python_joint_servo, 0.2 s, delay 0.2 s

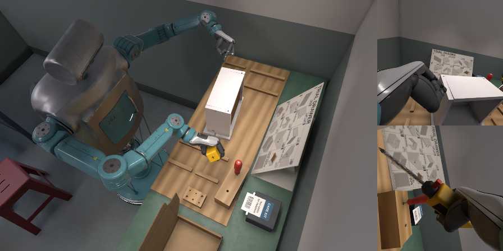R joints 99 8 -102 91 23 -83 62, 617 -8 229, 52 -41 -75, 83 44 34, 0, tips 18 54 99, 24 49 111, 5 41 99. L joints -8 61 41 95 108 -66 17, 446 472 270, 23 -79 -57, -97 -25 -5, 0, tips 21 -44 80, 18 -45 124, 6 -44 75. Torso joints 305. Base. Camera 795 -371 1172, -32 42 -85, 88 46 -11
right.servo_j([1.722, 0.133, -1.785, 1.586, 0.403, -1.440, 1.078])
right.gripper.move(0.000)
right.move_thumb(0.018, 0.054, 0.099)
right.move_index(0.024, 0.049, 0.111)
right.move_middle(0.005, 0.041, 0.099)
left.servo_j([-0.145, 1.060, 0.711, 1.654, 1.882, -1.156, 0.301])
left.gripper.move(0.000)
left.move_thumb(0.021, -0.044, 0.080)
left.move_index(0.018, -0.045, 0.124)
left.move_middle(0.006, -0.044, 0.075)
torso.move(0.305)
base.move(0.000, 0.000, 0.000)

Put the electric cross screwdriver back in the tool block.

right.servo_j([1.817, 0.179, -1.969, 1.577, 0.174, -1.281, 0.910])
right.move_thumb(0.025, 0.077, 0.079)
right.move_index(0.017, 0.036, 0.101)
right.move_middle(0.006, 0.030, 0.085)
left.servo_j([-0.102, 1.061, 0.723, 1.735, 1.840, -1.203, -0.068])
left.move_index(0.017, -0.048, 0.124)
left.move_middle(0.006, -0.043, 0.075)
torso.move(0.307)
